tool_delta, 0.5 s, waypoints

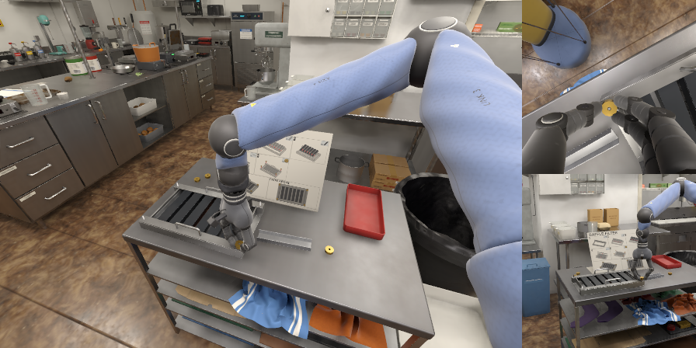R -67 572 443, 1 100 -1, -64 1 77, 16, tips 0 -23 177, 15 17 178, -15 15 178. Head -9 35. Camera 635, 0 58 81, 100 0 0

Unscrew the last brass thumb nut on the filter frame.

R501500500499499395484t500513496i500492497m500492496
